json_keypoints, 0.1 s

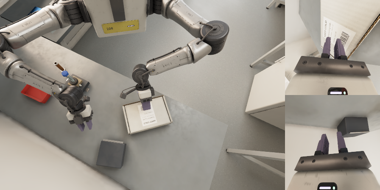R 610 -244 905, 64 3 -77, -5 100 0, 27. L 566 61 920, 70 4 -71, -71 -4 -70, 14. Base. Camera 723 7 1570, -32 7 -95, 17 98 1
{"right": {"points": [532.8, -247.8, 997.5, 610.9, -267.4, 905.5, 608.5, -220.9, 905.3]}, "left": {"points": [481.4, 56.0, 1004.9, 553.4, 60.3, 907.5, 577.8, 61.7, 931.7]}, "base": [0.0, 0.0, 0.000]}

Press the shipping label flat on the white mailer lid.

{"right": {"points": [532.8, -247.8, 997.4, 612.0, -287.4, 905.6, 607.5, -201.0, 905.2]}, "left": {"points": [468.8, 55.8, 1030.9, 526.6, 59.4, 919.4, 579.4, 62.4, 971.7]}, "base": [0.0, -0.1, 0.000]}
